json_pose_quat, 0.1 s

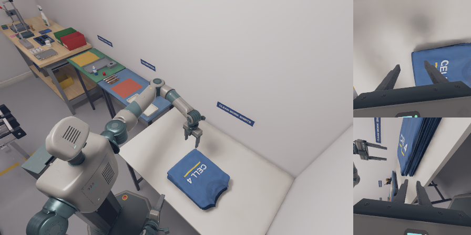R 366 120 89, -8 92 -39, 4 -39 -92, 28. L 423 517 177, 1 0 -100, 91 -42 1, 84. Base. Camera 586 -242 1276, -23 63 -74, 94 34 0
{"right": {"position": [0.366, 0.120, 0.089], "rotation": [0.551, -0.833, -0.041, 0.023], "gripper": 0.028}, "left": {"position": [0.423, 0.517, 0.177], "rotation": [0.003, 0.843, 0.539, 0.003], "gripper": 0.084}, "base": [0.000, 0.000, 0.000]}

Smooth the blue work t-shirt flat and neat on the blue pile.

{"left": {"position": [0.367, 0.527, 0.193], "rotation": [0.000, 0.843, 0.539, -0.002], "gripper": 0.091}}
